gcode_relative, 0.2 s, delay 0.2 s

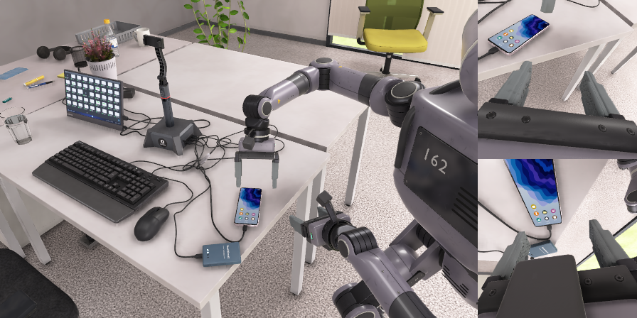R 404 -358 101, 14 31 -94, -91 41 0, 88. L 323 -206 78, 3 -90 -44, -100 -3 1, 70. Camera 692 398 752, -25 -78 -58, -95 33 -3

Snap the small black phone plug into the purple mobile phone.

M2
